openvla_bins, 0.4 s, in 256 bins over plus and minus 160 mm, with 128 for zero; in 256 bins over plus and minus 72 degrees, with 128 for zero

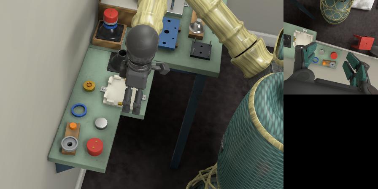R -22 8 1302, -10 62 78, -18 76 -62, 88. Camera 1273, 9 -61 -79

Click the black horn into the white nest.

120 85 188 128 128 128 186
